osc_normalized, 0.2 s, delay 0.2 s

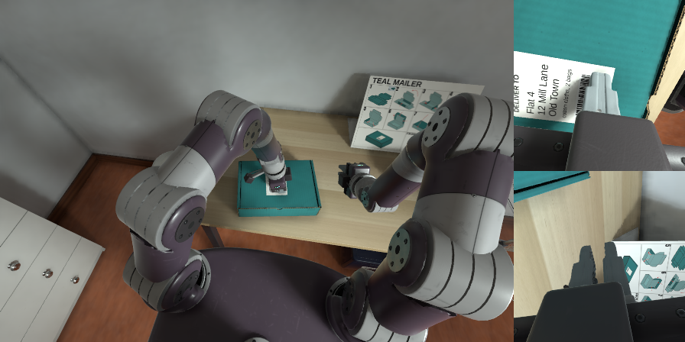R 462 -202 923, 76 14 -64, 63 12 77, 13. L 413 -11 828, 5 -24 -97, -98 -19 0, 0. Base. Camera 9 11 1544, 54 9 -83, 17 -99 0

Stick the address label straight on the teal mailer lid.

[0.000, 0.000, 0.000, 0.000, 0.000, 0.000, 0.72, -0.002, -0.002, 0.076, 0.000, 0.000, 0.000, 1.00, 0.000, 0.000, 0.000]
